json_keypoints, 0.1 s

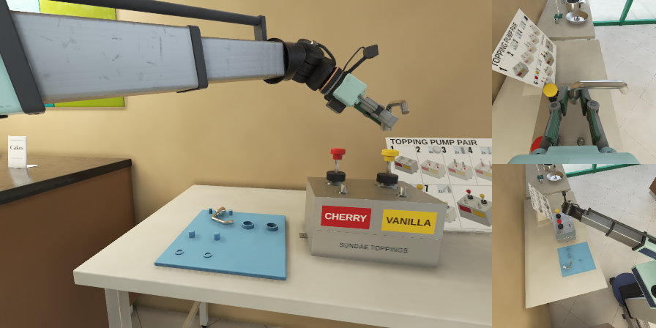R 732 609 1103, 83 3 -56, 3 -100 -1, 21. Base. Camera 507 38 1100, -16 97 -19, 99 16 1
{"arm": {"points": [632.9, 604.6, 1170.5, 731.5, 628.9, 1103.3, 732.8, 588.1, 1102.9]}, "base": [0.0, 0.0, 0.000]}

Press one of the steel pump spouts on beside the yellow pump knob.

{"arm": {"points": [676.1, 591.0, 1133.7, 774.9, 606.3, 1066.6, 775.8, 585.2, 1066.4]}, "base": [-0.1, 0.0, 0.000]}
